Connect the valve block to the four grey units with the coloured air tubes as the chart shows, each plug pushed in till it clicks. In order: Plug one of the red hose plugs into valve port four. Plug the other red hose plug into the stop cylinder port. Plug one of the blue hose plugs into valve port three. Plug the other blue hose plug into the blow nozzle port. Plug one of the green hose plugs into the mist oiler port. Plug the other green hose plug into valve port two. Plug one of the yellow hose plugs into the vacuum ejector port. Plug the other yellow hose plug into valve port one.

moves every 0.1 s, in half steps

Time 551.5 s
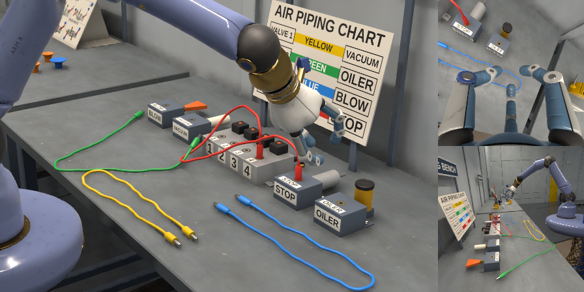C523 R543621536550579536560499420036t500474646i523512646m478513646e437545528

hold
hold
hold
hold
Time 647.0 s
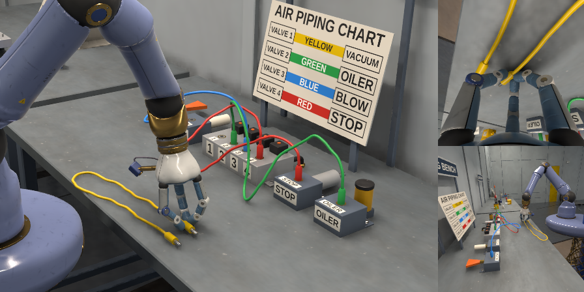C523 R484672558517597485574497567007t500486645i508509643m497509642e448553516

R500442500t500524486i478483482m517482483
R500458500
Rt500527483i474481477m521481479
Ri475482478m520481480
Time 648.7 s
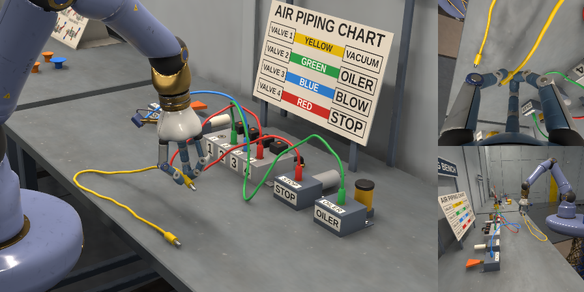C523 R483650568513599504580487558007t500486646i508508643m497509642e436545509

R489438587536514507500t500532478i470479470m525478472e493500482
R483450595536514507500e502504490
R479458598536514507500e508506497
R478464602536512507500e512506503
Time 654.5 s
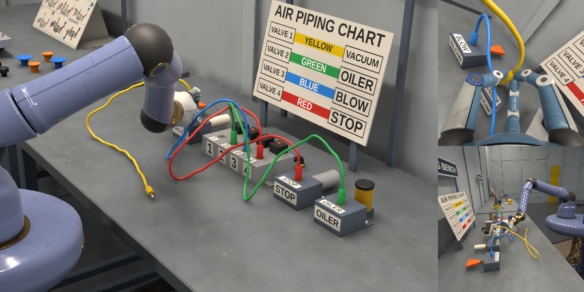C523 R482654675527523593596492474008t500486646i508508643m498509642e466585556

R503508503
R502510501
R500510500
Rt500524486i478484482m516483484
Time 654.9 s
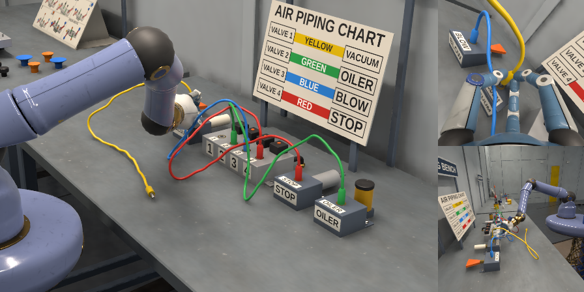C523 R483656675527523593596492474008t500486646i508508644m498509642e467587557

R500504500t500527483i475482478m519481480
Rt500530480i472480474m522479476
Rt500532477i469479470m525478472
hold
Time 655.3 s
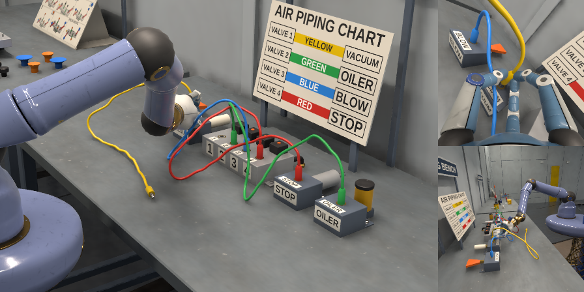C523 R483656675527523593596492474007t500486646i508508643m498509642e467587557

Rt500532478
hold
hold
R502502501490502502500
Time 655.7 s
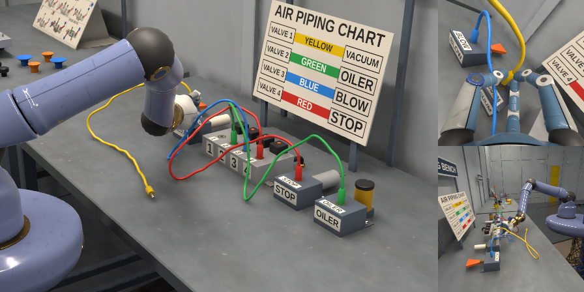C523 R482656675527523593596492474007t500486646i508508643m498509642e467587557

R501500503475502507500
R501500503465500511500
R499500502460500511500t500527483i475481478m520480480
R499504502470500509500t500523487i478484483m516483485
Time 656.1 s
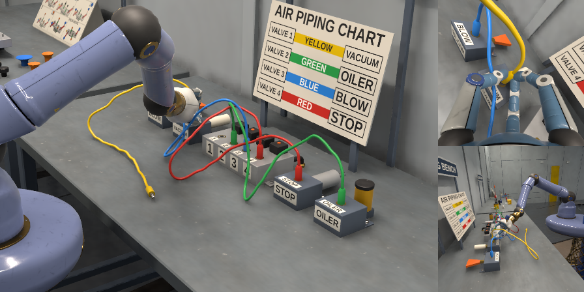C523 R483657675526544586597493475007t500486646i508508643m498509642e459576560

R498512504485500504500
R499524502t500527483i475482478m519481480
R498534504t500530480i471480474m522479476
R498536504t500533478i468479470m524478473
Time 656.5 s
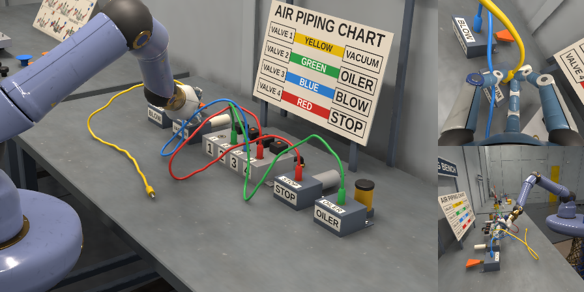C523 R482658675525548584597493475008t500486646i510508643m500509641e457575562

Rt500532478
hold
hold
hold
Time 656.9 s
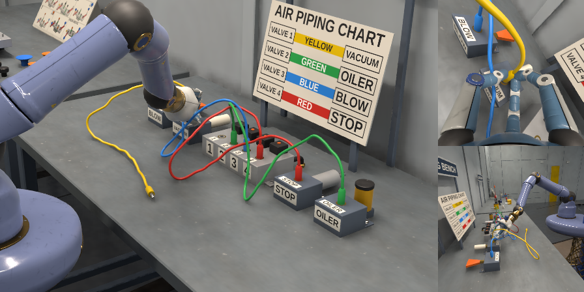C523 R482658675525548584597493475008t500486645i510509643m500510641e458576562

R500512500
R499498497
R498494499
R498494499
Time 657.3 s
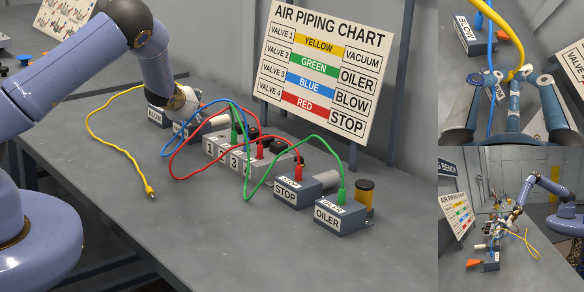C523 R482658675525550583597493475007t500486645i509508643m499510642e457574562

Rt500527483i473481477m519480479
Rt500526484i474482479m518481480
Rt500530480i470479473m523478474
R500502500t500532478i469479470m524477472
R501510503
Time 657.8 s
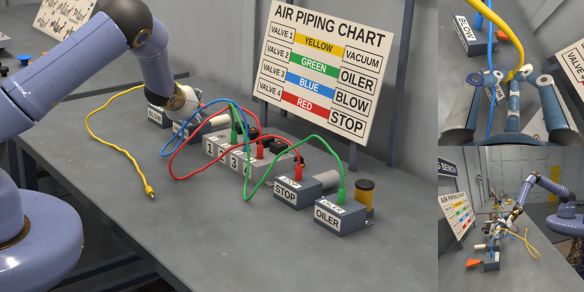C523 R482658675525550583597493475007t500486646i509508643m499509642e457574562

R500520504
R500528504t500529481i471480474m521479476
R502530505t500532478i468478470m524477472
hold
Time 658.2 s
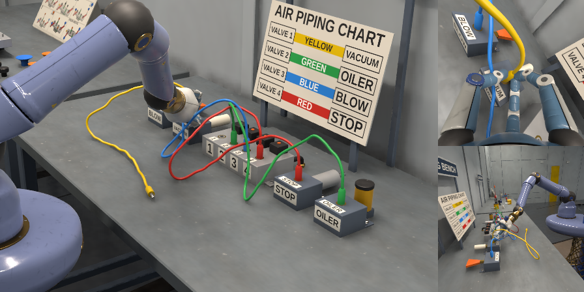C523 R482659675525548584597493475008t500486646i509508643m500509642e458576562

hold
R500508500
R499498497
R499496497
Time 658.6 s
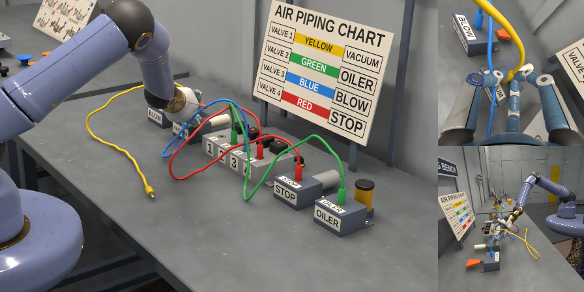C523 R482659675525549583597493475007t500486646i509508643m499509642e457575562

hold
Rt500527483i473481477m519480479
Rt500524486i478484482m515482484
Rt500525485i476483481m517483482
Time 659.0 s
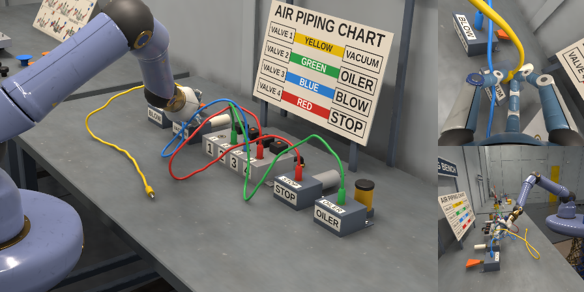C523 R482659675525550583597493475008t500486646i509508643m499509642e457575562

Rt500517490i484487488m510487489
R500500500t500501497i500497498m494497499
Rt500490501i512504503m482504504
R499500497t500489501i515505503m481505505
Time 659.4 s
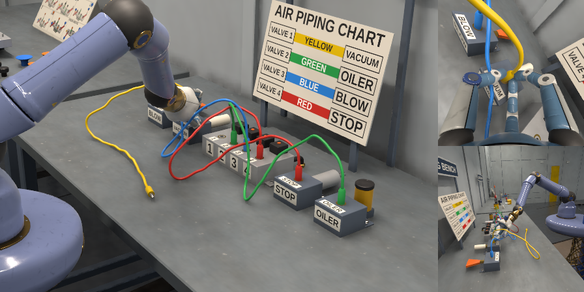C523 R482658675525550583597493475018t500481646i513510644m489510644e457575562

R495498491t500489502i516505504m483505505
R495498482t500492501i507503502m488503503
R492490468t500495500i501501500m488502502
R487480455496500498500m489501502
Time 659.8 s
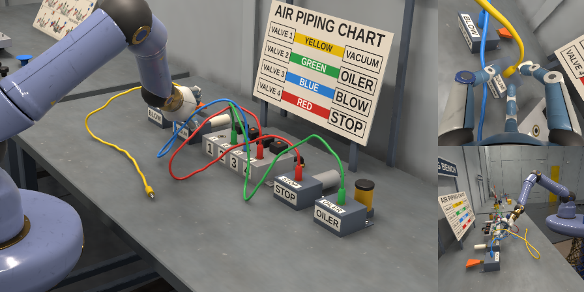C523 R481657670525550583597493475039t500471647i523513647m477513647e457572559

R483468449485502489500t500499500m495500501
R480462450473504482500t500501500m501500500
R481452453466504479500t500502500m504499499
R484448452464502478500t500507498i492495497m511495496
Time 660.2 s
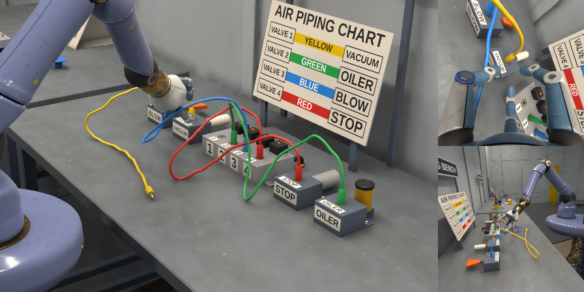C523 R477648659533561572594476477038t500472647i523513646m476513647e440556559

R483448449463500480500t500515495i482490492m519490491
R482450446462498481500t500518492i477487488m523487488
R481458439463496486500t500511496i487492494m513493494
R481468433462496488500t500502500i498499501m502499501
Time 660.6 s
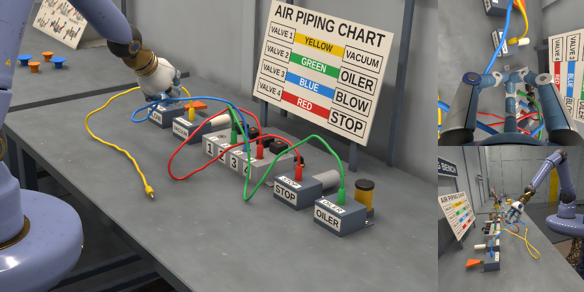C523 R473640647539573556591460488001t500488641i506502639m494502639e415544560

R481480428461494490500t500486506i517511508m481513509
R480488426461494490500m478514509
R484498421459492493500i513508505m478514507
R482504420458492497500m488507502
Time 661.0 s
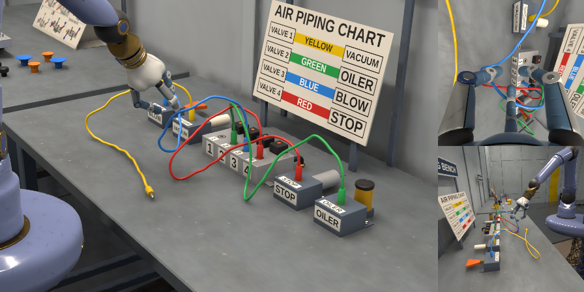C523 R469638631541583537588454506038t500475646i521512646m472517648e399540558

R482508420459490500500m501499499
R482508420460490502500m506496498
R483512419460490507500
R483518419460490511500m504497499
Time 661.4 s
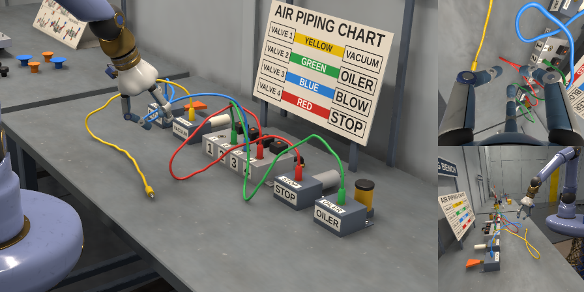C523 R465641613536592516588460525036t500474646i522512647m476514647e396539554

R485530424461490516500
R488546432462490518500
R496564450464492522500m501500500
R502576466468494523500
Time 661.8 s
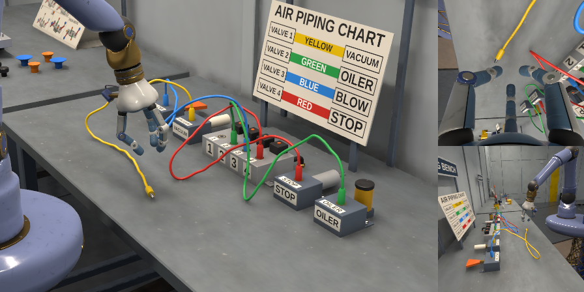C523 R463652600523597494590481539035t500474646i522512647m478513647e399541559

R504574480472498525500
R504564486478500521500
R503538493487500514500
hold
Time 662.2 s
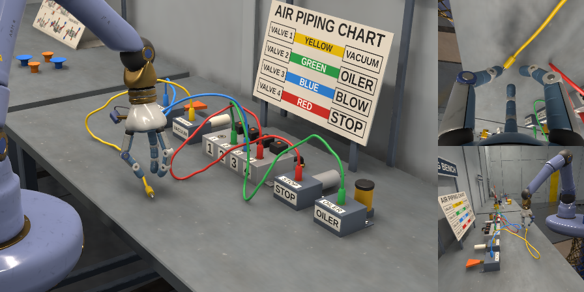C523 R463663597511597480591498541035t500474646i522512647m478513647e406549572

R501500498
hold
hold
R500524504500502500500
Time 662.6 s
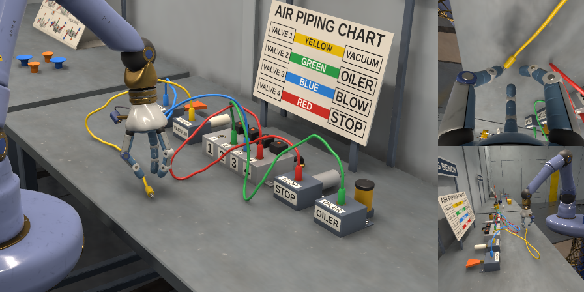C523 R463663597511598481591498541035t500474646i522512647m478513647e407549572

R501548507500506500500
R501552507
R501536503501502498500
R501518498
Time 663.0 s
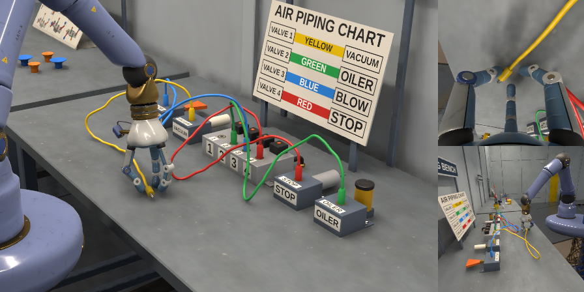C523 R464673598511597480592498538034t500474646i521512646m478513647e409554578

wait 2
Ri502501501
Ri503502501
Ri501501501m501499500
Rt500504500i497499501m504497500
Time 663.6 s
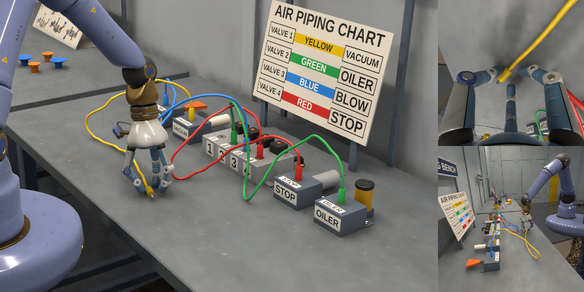C523 R464673598511598481592497538034t500474646i521512646m478513647e409554578

R498502499497498501500
Rt500504500i497498501m504498500
Rt500504501i497498501m504498500
R501504498500500500500t500504501i497498501m504498500
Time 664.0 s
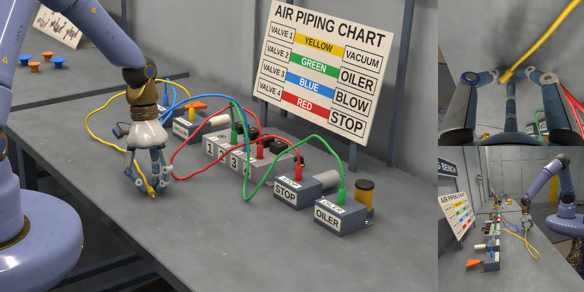C523 R463673598511597480592498539024t500479646i516510646m482510647e409555579

Rt500505500i497497501m504497500
R501504498t500506500i497498501m505497500
Rt500501500i502500501m505497500
R499504497t500509495i492494495m510494494
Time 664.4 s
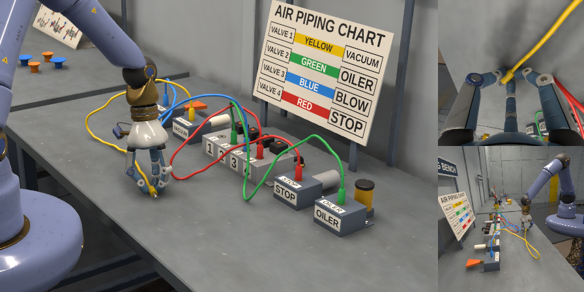C523 R464673598511597480592498539016t500483648i512508646m486508647e409555579

R499506497t500522487i477485483m525485482
Rt500532478i465479468m534479467
Rt500533478i466478467m532479468
Rt500532478m528479470
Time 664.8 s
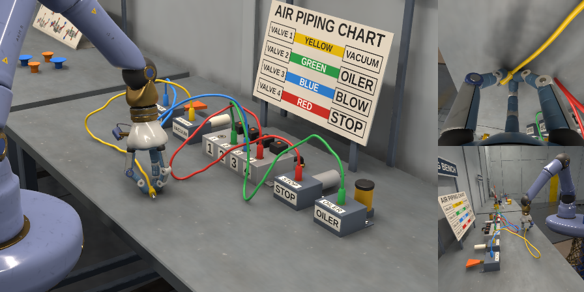C523 R463674598511597480592498539007t500485646i507508644m496508643e409555579

Ri469478469m527479471
R502494501
R500484500
R500462500t500529482i472480474m524480476
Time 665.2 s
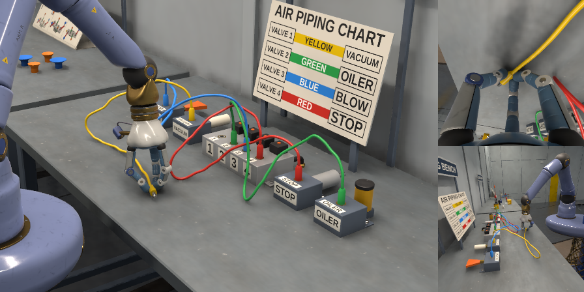C523 R464672598511597480592498539007t500485645i507508644m497508643e409554578

R500442500t500523486i477483481m518483483
R500452500t500524486m519483482
R501478498t500527483i474481476m522481478
Rt500529482i472480474m524480476
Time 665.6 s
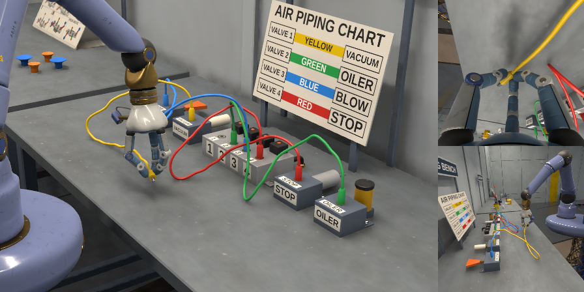C523 R464664598511597480592498539007t500485646i507508644m497508643e407550573

R500500500t500523486i478483481m518484483
hold
R499490508509506495500
R498478519522512490500
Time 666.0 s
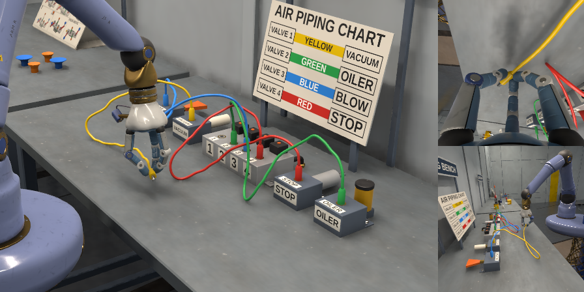C523 R464663600513598484593494536007t500485646i507508644m496508643e406549573

R498468525530516487500
R497466527532518488500
R496466529532518488500
R498466530534518487500
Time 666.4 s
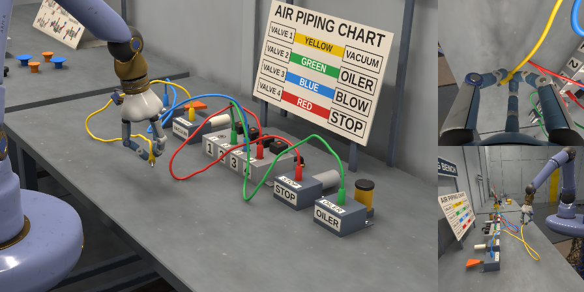C523 R463655606521598505595478521007t500485646i507508644m496508643e403543563

R499466532534518487500
R503468534533518488500t500524486i476483480m519483482
R510474537533518488500t500523487i477483481m518484483
R516480539533518488500
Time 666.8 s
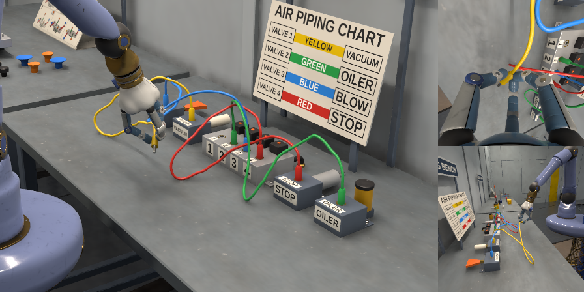C523 R465649614531592525595467501007t500485646i507508644m496508643e400540556

R519484541533518488500t500526484i475482478m521482480
R522490540533516488500t500529482i472480474m524480476
R526496540533516488500t500532478i469479469m526479471
R532500538533518488500i469478469m527479471
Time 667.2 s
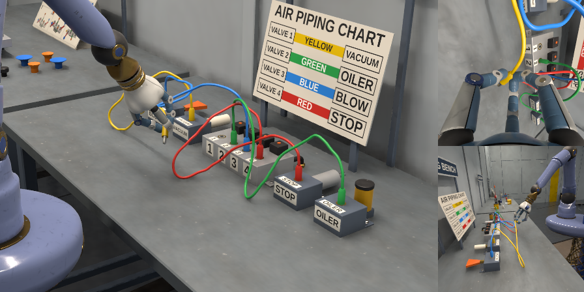C523 R470647623542581541591462481007t500485646i507508644m497508643e402540556

R532504536533518488500
R532506536536516487500
R532506536536516487500
R532506536535516489500
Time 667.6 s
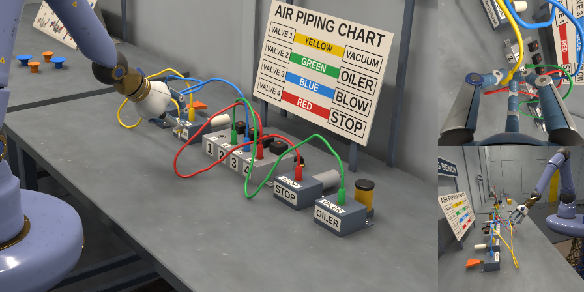C523 R478648631555565553583462460007t500485646i507508644m497508642e410542559

R532508536535516489500
R533510534535514489500
R535510530535514489500
R536510529535516489500
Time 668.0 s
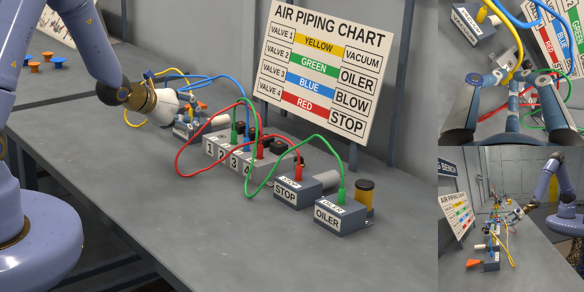C523 R485649639565546560575469442007t500485646i507508644m497508642e418549567

R536510527535516489500
R537512525535514489500
R537510525537514490500
R537508525535514489500
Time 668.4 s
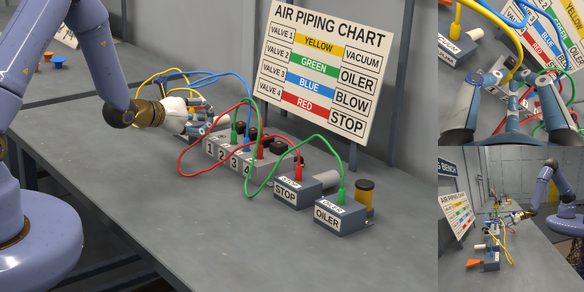C523 R493651644575526561566481428006t500485646i507508644m497508642e425559577

R535508524525510493500
R534508521t500531479m526479472
R527504514t500526484i474482477m520482479
R513500506501500498500t500523487i477484482m517484484
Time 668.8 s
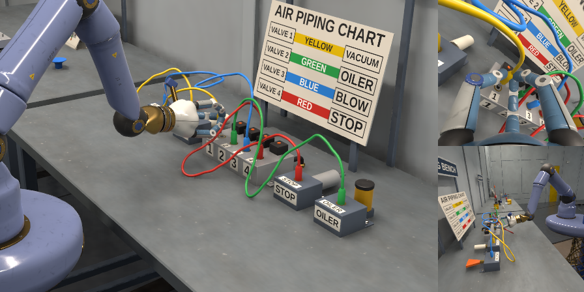C523 R500652648577519561564485424007t500485646i507508644m497508642e430566582

hold
hold
hold
hold
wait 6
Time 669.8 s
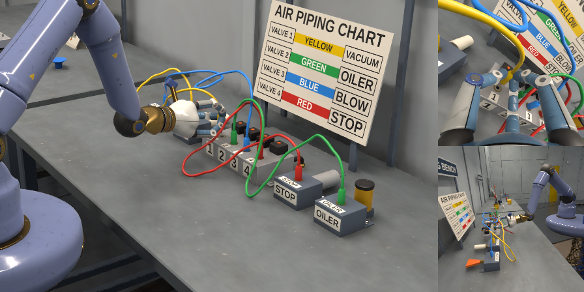C523 R499652648577519561564485424007t500484646i508508644m497508643e430567582

hold
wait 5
R503504497503502508500
R504508495505502513500
R506508496
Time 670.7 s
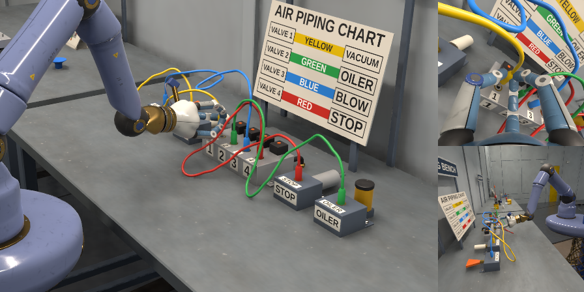C523 R500653648577521560563489423007t500484646i508508644m497508643e431566581

R505508498503500503500
R504510500
R504510502500500500500
R502510501
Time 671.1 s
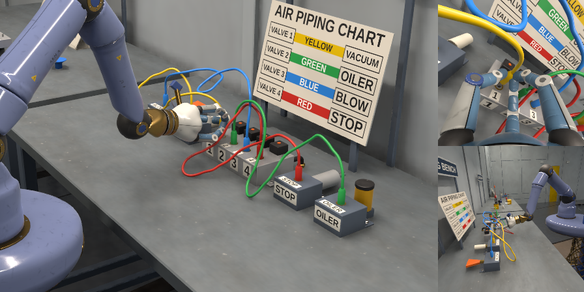C523 R501654648576522561564491423007t500485646i508508644m497508643e432568581

R498510499t500527483i474482477m521482479
Rt500530481i471480473m524480475
Rt500532478i468478468m526478471
hold
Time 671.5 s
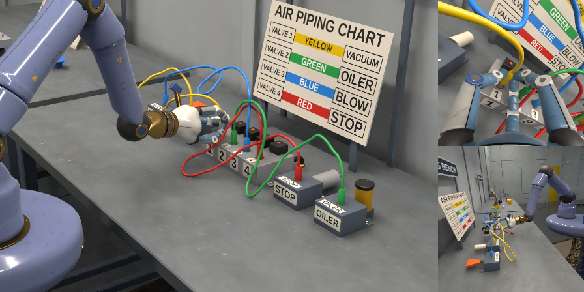C523 R501655648576522561564491423007t500485646i508508644m497508643e432568582

hold
hold
R502502501491500511500
R501502503481500522500
R501502503479500528500t500530480i470480471m524479474
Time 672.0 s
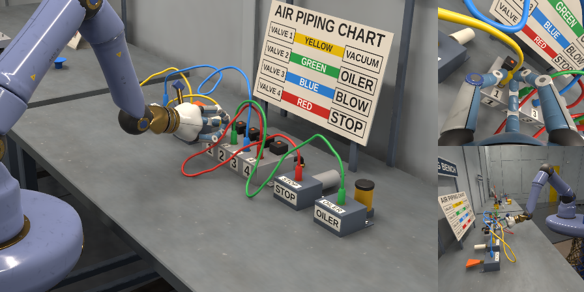C523 R501656648575531559564491424007t500485646i507508644m498508642e431565580

R501502503481500524500t500525485i476483479m519482481
R499508502t500526484i474482477m520481479
R499516502499500502500t500529481i471480473m523480475
R499526502t500532478i468478468m526478471
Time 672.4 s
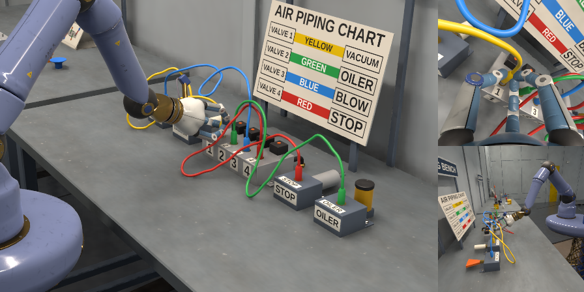C523 R501657648571542556565491424007t500485646i508508644m498508642e430562577

R499534502
R502534501
Rm524478472
hold
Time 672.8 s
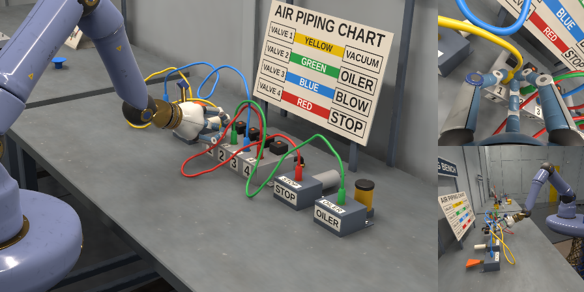C523 R501659648572541557565492424007t500486645i509508644m499509642e431564578

hold
hold
R500508500
R498496499
R498496499
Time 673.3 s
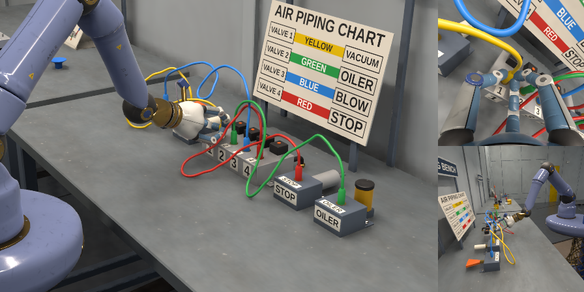C523 R501658648571542556565492424007t500486645i508508644m499509642e431563578

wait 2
Rt500528482i471480474m523482476
R500500500t500511492i488490489m507492491
R498500499t500490500i511503501m484505502
Rt500483501i519508503m476510504
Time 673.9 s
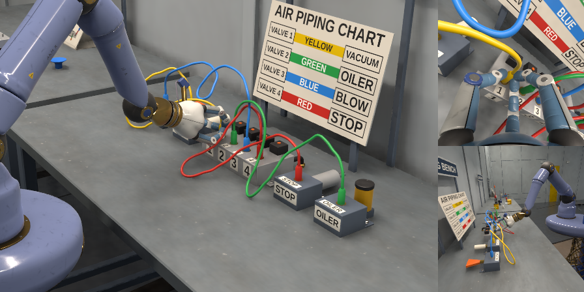C523 R501658648571542556565491424009t500483645i509508643m496509641e431563578

R493498495t500482502i522509504m473511505
R488498488t500489502m474509504
R480496480t500497501i505503501m476508503e485486495
R469488476m476507503
